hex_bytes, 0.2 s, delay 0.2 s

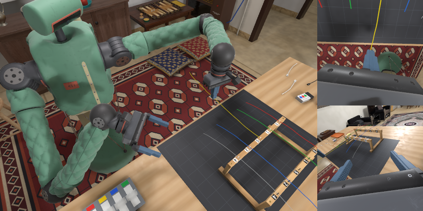R 3 550 318, 92 31 -23, -24 0 -97, 110. L 244 610 573, 4 100 -8, -91 1 -42, 0. Camera 1586, -1 76 65, 100 1 0

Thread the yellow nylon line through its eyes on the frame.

8008008008008008000008E57CE822800800800FFD
